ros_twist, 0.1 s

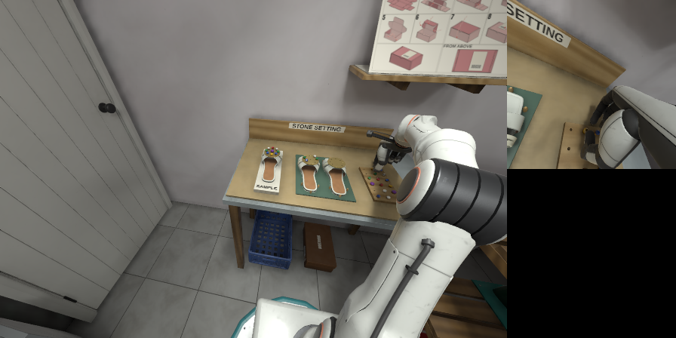R 737 -286 860, 0 0 -100, 92 -39 0, 6, tips 25 46 154, 25 87 157, 9 61 105, -14 57 94, -30 56 85. Base. Camera 26 170 1364, 76 14 -64, 18 -98 0

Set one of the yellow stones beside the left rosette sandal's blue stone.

twist: {linear: {x: 0.007, y: 0.010, z: -0.040}, angular: {x: 0.00, y: 0.00, z: 0.00}}
gripper: {position: 0.000}
thumb: {thumb_x: 0.000, thumb_y: 0.000, thumb_z: 0.000}
index: {index_x: 0.000, index_y: 0.000, index_z: 0.000}
middle: {middle_x: 0.000, middle_y: 0.000, middle_z: 0.000}
ring: {ring_x: 0.000, ring_y: 0.000, ring_z: 0.000}
little: {little_x: 0.000, little_y: 0.000, little_z: 0.000}
cmd_vel: {linear: {x: 0.000, y: 0.000}, angular: {z: 0.00}}
